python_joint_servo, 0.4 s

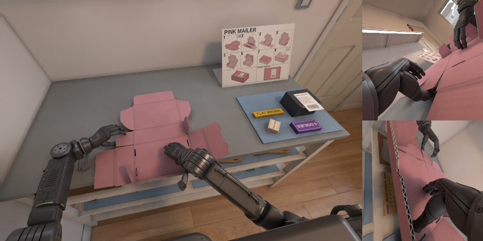R joints 2 20 -37 117 3 -63 0, 426 -55 15, 24 -12 -96, 75 65 11, 81, tips 12 -11 102, 18 89 104, 4 90 105, -11 90 102, -23 88 86. L joints 22 18 -5 60 104 -68 -96, 560 159 32, 32 -64 -70, -30 63 -72, 40, tips 12 -13 104, 17 -66 105, 3 -66 105, -10 -66 102, -23 -68 92. Torso joints 757. Base. Head -11 50. Camera 125 -14 623, 63 -13 -77, -20 -98 0
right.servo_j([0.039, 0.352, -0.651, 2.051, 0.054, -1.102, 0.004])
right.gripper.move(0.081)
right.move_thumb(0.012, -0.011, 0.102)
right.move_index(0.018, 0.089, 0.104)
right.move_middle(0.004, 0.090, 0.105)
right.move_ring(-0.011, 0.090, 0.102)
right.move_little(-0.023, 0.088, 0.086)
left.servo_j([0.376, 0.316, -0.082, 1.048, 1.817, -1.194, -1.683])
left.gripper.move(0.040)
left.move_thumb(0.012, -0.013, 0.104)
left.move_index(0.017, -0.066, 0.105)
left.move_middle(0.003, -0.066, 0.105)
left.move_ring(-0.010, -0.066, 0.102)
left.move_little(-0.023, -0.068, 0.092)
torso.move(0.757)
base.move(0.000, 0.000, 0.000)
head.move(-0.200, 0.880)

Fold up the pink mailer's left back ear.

right.servo_j([0.115, 0.340, -0.635, 1.977, 0.219, -1.200, -0.017])
right.move_thumb(0.017, -0.007, 0.103)
right.move_middle(0.003, 0.090, 0.105)
left.servo_j([0.344, 0.314, -0.105, 1.217, 1.771, -1.130, -1.543])
left.move_thumb(0.013, -0.013, 0.104)
left.move_middle(0.003, -0.065, 0.105)
